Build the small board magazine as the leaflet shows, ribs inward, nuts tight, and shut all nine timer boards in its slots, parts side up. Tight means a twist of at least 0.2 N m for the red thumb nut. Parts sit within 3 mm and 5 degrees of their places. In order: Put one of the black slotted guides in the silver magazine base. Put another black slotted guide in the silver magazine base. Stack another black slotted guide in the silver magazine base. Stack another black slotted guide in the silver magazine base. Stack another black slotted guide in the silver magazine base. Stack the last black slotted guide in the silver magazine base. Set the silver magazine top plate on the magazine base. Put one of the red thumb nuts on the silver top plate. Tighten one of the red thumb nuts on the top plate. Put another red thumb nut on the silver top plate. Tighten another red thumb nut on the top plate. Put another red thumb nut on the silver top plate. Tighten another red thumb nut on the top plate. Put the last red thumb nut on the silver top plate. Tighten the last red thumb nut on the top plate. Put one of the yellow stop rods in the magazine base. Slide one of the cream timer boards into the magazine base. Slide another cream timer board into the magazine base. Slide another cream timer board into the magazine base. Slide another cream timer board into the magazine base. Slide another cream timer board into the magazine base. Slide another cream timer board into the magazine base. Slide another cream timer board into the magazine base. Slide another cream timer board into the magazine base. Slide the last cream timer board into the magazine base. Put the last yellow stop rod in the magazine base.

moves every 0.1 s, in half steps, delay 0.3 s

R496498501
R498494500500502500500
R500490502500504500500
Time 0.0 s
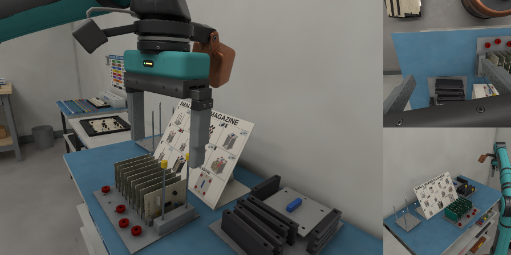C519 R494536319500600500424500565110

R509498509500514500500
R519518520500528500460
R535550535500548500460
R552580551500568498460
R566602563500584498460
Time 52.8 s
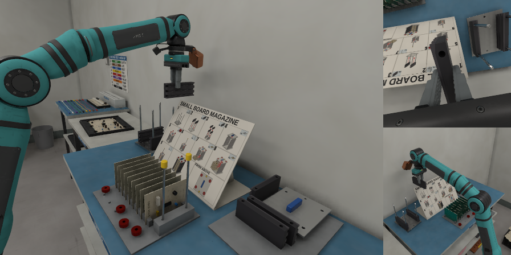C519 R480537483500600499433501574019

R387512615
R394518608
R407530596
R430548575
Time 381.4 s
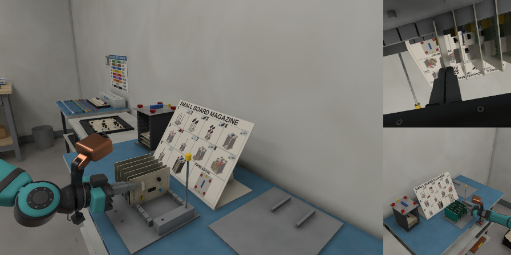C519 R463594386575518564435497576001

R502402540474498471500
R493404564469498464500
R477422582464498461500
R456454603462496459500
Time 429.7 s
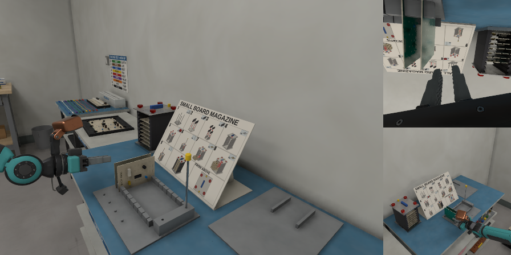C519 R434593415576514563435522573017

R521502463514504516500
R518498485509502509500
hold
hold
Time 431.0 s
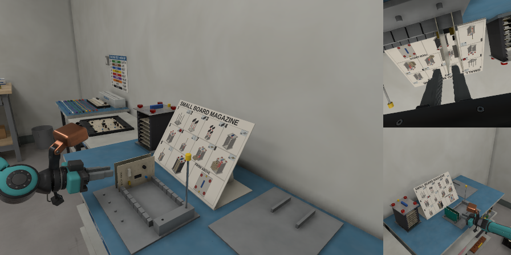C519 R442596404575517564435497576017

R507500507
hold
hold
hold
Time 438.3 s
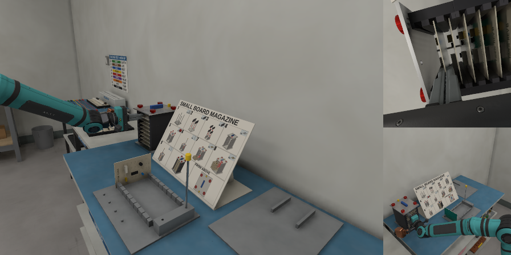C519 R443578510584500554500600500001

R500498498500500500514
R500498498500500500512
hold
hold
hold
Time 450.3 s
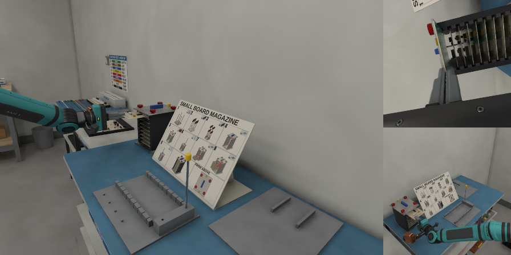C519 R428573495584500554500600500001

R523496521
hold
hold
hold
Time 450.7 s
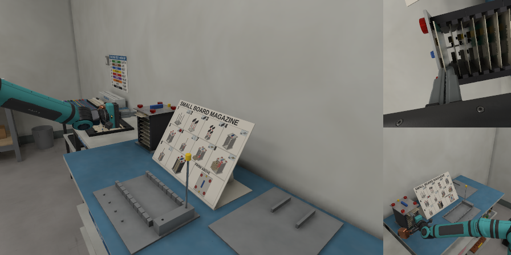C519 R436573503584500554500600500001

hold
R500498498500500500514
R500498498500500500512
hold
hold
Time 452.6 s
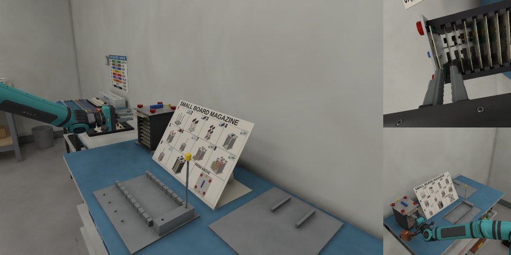C519 R433576500584500554500600500012

R530496526
R525498521
R516496514
hold
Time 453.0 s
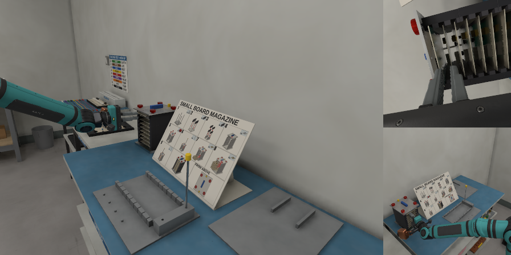C519 R438576504584501554500600500012

hold
hold
hold
R488498488
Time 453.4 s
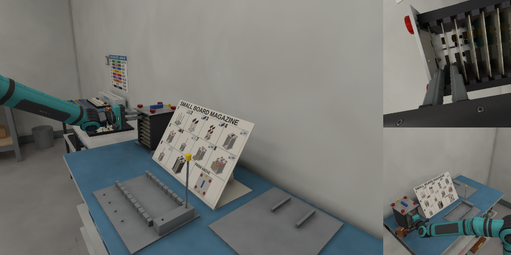C519 R441576507584500554500600500012

R477498477
R462496461500498500500
R456496450498496500500
R473492441492494503500
R501490433486492504500
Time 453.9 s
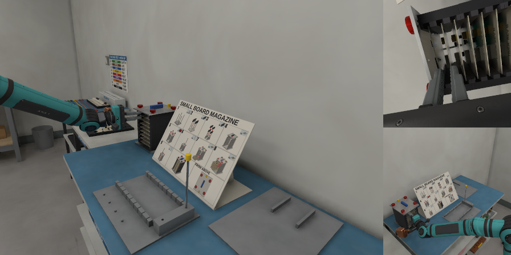C519 R439576505584500554500600500012

R534486414479488507500
R558482395471486508523
R573478376463484509500
R576478368459486512500
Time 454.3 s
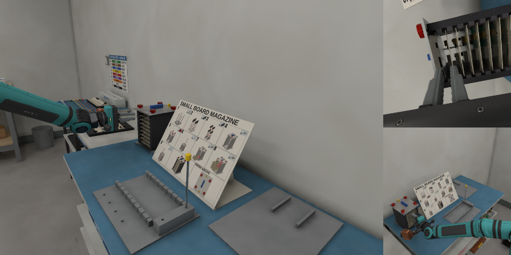C519 R436575496582504557499600495012

R573480374460488514500
R566484385462490514500
R563484390464490513500
R570484381460494514500
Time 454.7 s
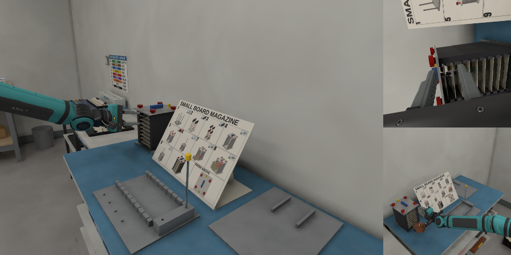C519 R447572476576521562495596474035

R578482366456496514500
R586484352452498517500
R587482348450498519500
R586482350449500523500
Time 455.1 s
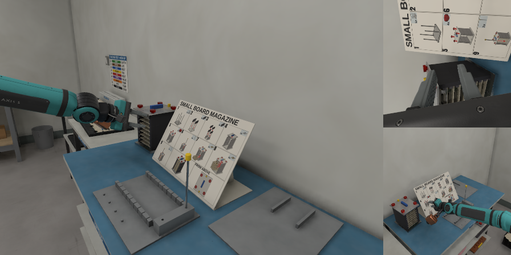C519 R458569458570539560490588453035

R584480351447502526500
R582480351445504528500
R581478349444504532500
R579476349444506534500
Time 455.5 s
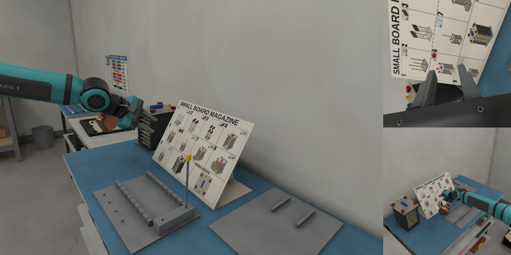C519 R472567434563562547483570430035

R579476349447510536500
R578476350447512538500
R574478356451514537500
R563480376456514533500
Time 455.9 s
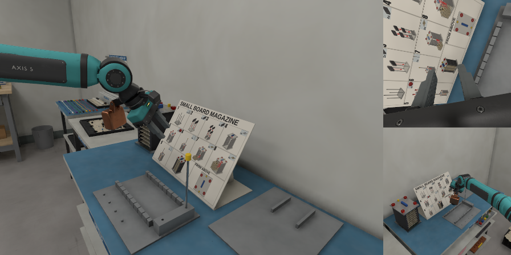C519 R486564410550583524472541413035

R549486402465514527500
R533498435476510518500
R521508463486506512500
hold
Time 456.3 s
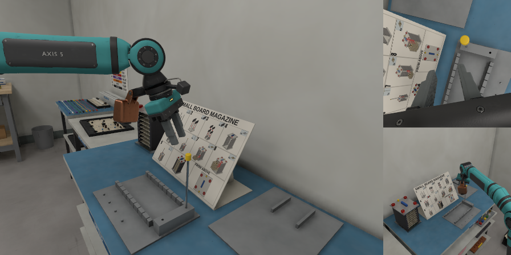C519 R497560387532595498461511408035

R503504493
hold
hold
hold
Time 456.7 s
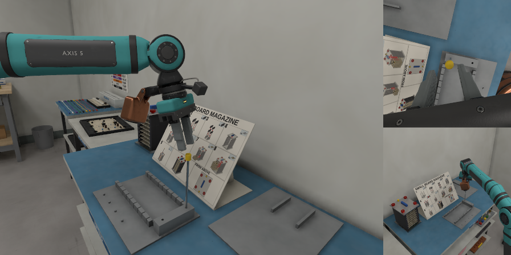C519 R501561380525596489458500409035

hold
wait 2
R496496503
hold
hold
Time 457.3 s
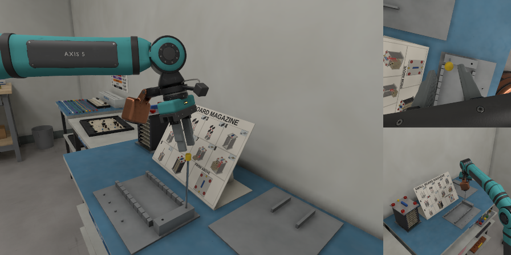C519 R501562380525596488458500409035

hold
R499510494
R502522488
R506534487
R507534489
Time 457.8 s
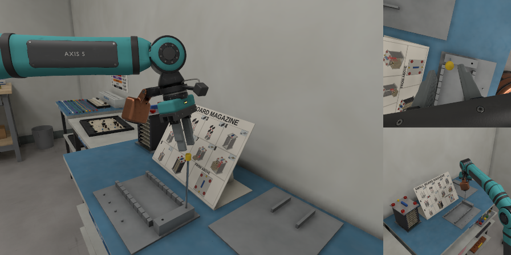C519 R501562380525596488458500409035

R505524495
R502512498
hold
hold
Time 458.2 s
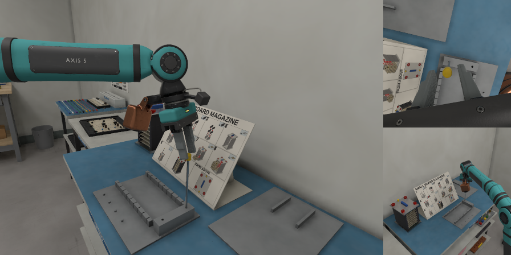C519 R503568379525596488458500409035

hold
R496496501500500500472
hold
hold
hold
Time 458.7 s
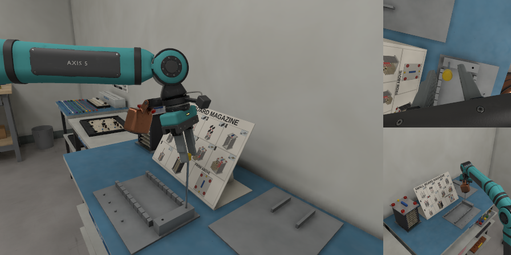C519 R503568378525596488458500409025

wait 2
R498484498
R498470498
R498446498
R496430501
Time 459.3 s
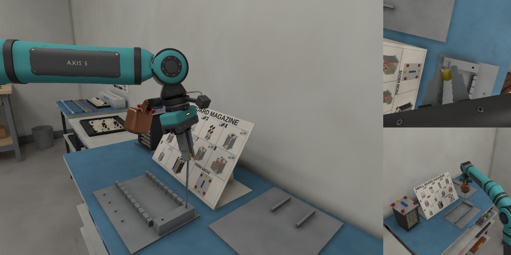C519 R503568379525596488458500409014

R490426512
R480436527500496498500
R463448554500492498500
R447456580500486500500
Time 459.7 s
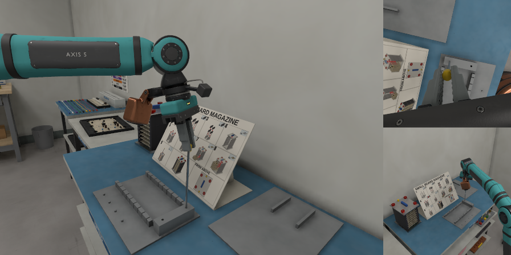C519 R503559379525596489458500409014

R432458603500482500500
R424458618500480500500
R421456624500480500500
R417456629500478500500
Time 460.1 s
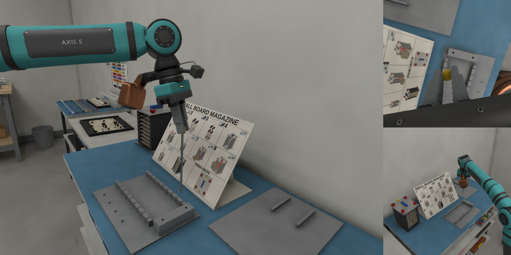C519 R496551390526596490464500407014

R417456629502478500500
R417456629502478500500
R415456629502478502500
R417456629502478502500
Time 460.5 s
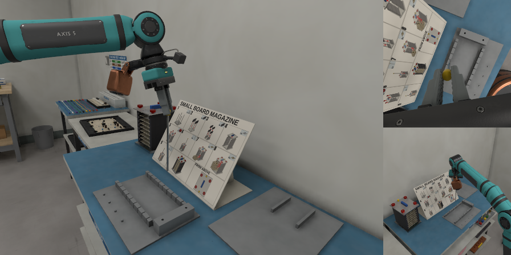C519 R483544411527596492475499403014

R417456629500478502500
R417456629500478500500
R415454629502478500500
R415454629502478500500
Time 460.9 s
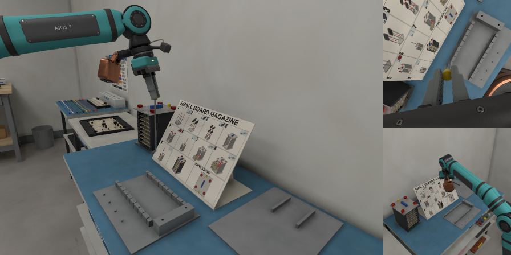C519 R470537432527596496487500401014

R415454629502478500500
R418456631500478500500
R418458631500478500500
R417456629502478502500
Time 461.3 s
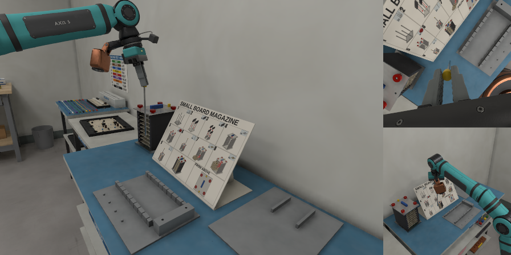C519 R456530454528596499499500400014

R419458629502478502500
R425458628502478500500
R447464625500480500500
R477470619500484500500
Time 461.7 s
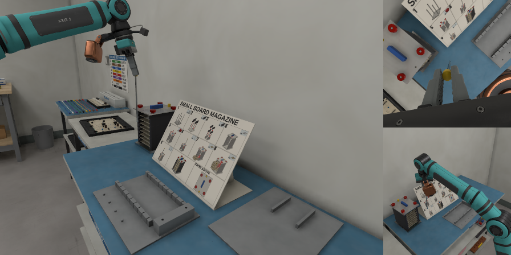C519 R443523475527596503511500401014

R513480607
R540488593502494500500
R548494568
R540498543
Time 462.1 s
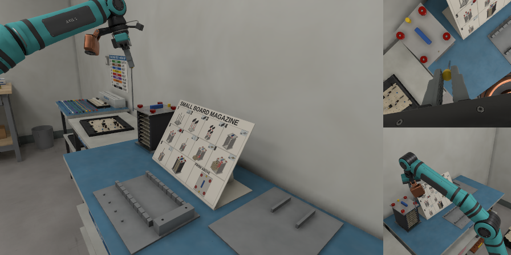C519 R437518495527596505521499402014

R525498521
R511498507500500500500
hold
hold
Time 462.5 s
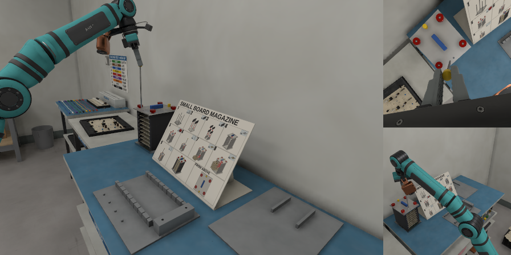C519 R444517505527596506522500402014

hold
hold
hold
R501498496
hold
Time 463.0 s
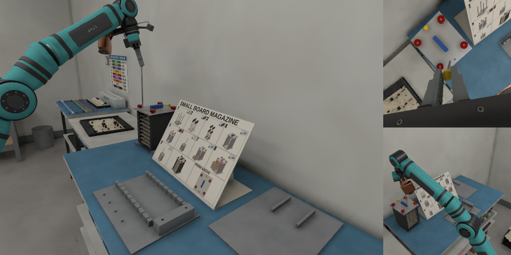C519 R444518505527596506522500402014

R501498496
hold
R499498496
hold
hold
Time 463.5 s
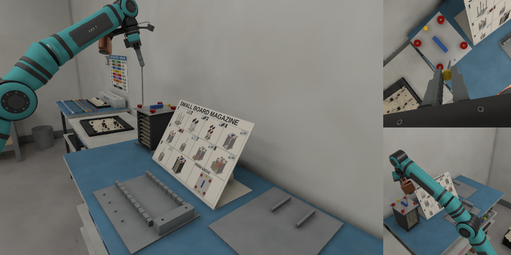C519 R445518505527596506522500402014

hold
R499498494
R501500490
R500502486
R499502482500500498500
R499502482
R502502484
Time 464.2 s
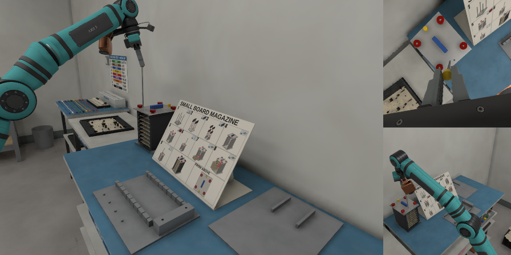C519 R445518505527596506522500402014

R502506488
R501506490
R499508492
R497510496
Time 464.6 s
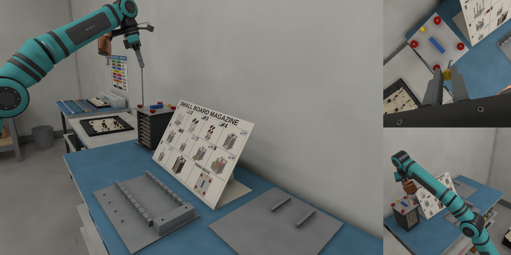C519 R445519502528596506522499402014

R498514498
R498512498
R498512498
R497510496
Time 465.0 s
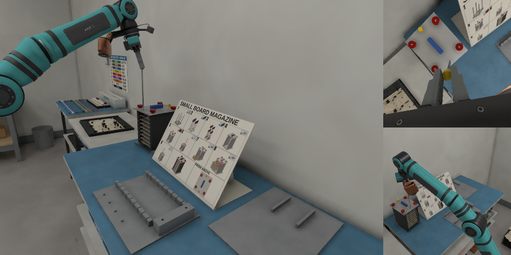C519 R445521501528596506522499402014

R497510496
R500510498
R500506498
hold
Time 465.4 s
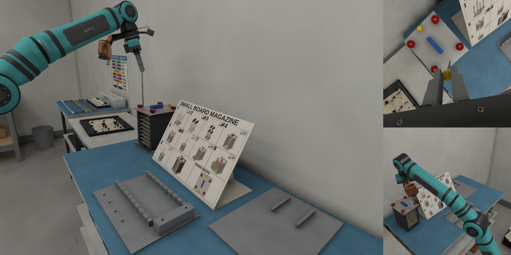C519 R445523501528596506522499402014

hold
hold
hold
hold
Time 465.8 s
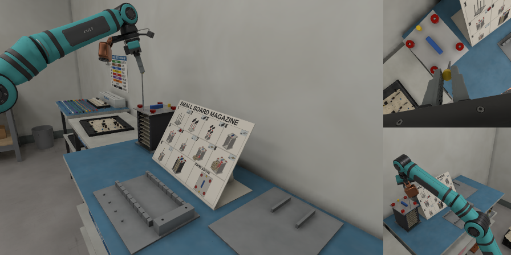C519 R445525501528596506522499402014

R498510498
R498526498
R498554498
R499576496
R499596496
R500604498500500500500
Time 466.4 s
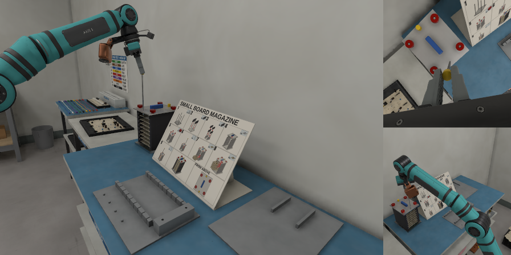C519 R445528501528596506522499402014

R498606498
R498602498
R497582496
R497558496
